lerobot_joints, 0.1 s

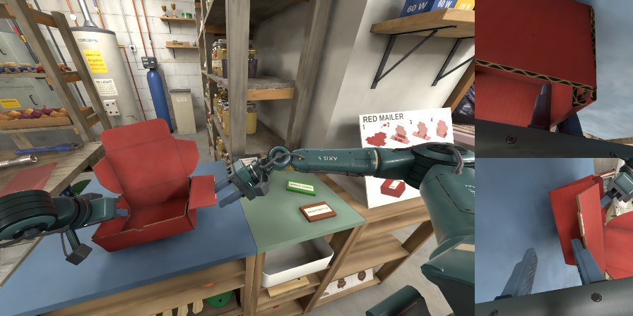R joints 90 60 -99 113 -52 36 -140, 446 -88 72, 14 83 -55, 10 54 84, 46. L joints 93 58 -100 118 -121 53 -114, 516 183 34, 58 -25 -77, 16 97 -19, 9. Torso joints 253. Base. Camera 114 -30 405, 81 -29 -51, -34 -94 0
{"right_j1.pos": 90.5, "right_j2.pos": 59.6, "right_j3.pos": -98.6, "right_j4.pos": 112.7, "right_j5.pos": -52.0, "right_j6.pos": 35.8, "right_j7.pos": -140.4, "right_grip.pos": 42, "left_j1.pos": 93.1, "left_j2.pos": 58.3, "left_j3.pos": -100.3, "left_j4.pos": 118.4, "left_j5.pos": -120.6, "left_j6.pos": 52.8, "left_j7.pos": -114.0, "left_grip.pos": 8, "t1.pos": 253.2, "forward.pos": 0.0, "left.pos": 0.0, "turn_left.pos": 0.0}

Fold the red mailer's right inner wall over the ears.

{"right_j1.pos": 92.8, "right_j2.pos": 57.3, "right_j3.pos": -98.8, "right_j4.pos": 112.7, "right_j5.pos": -52.8, "right_j6.pos": 35.3, "right_j7.pos": -136.9, "right_grip.pos": 42, "left_j1.pos": 92.2, "left_j2.pos": 58.4, "left_j3.pos": -100.4, "left_j4.pos": 118.2, "left_j5.pos": -120.5, "left_j6.pos": 51.2, "left_j7.pos": -113.8, "left_grip.pos": 0, "t1.pos": 254.5, "forward.pos": 0.0, "left.pos": -0.1, "turn_left.pos": 0.0}
